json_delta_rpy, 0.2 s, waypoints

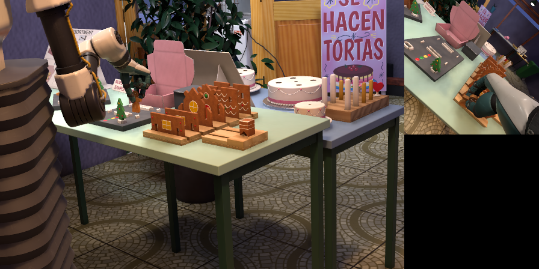R 407 -333 139, 5 0 -100, 81 -58 4, 3, tips 15 39 124, 23 57 125, 6 56 125, -10 40 60, -21 38 54. Base. Camera -1379 -520 536, 96 -1 -29, -3 -100 -7

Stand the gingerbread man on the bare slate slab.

{"arm": {"position": {"x": 0.4, "y": 0.4, "z": -0.1}, "grip": 0.00, "thumb": {"thumb_x": 2.0, "thumb_y": 19.8, "thumb_z": -8.1}, "index": {"index_x": -1.7, "index_y": -9.5, "index_z": -3.8}, "middle": {"middle_x": -0.7, "middle_y": -9.5, "middle_z": -4.6}, "ring": {"ring_x": -0.2, "ring_y": 0.3, "ring_z": -0.2}, "little": {"little_x": 0.7, "little_y": -0.2, "little_z": -0.2}}, "base": {"forward": 37.5, "left": 39.4, "turn_left": -2.2}}
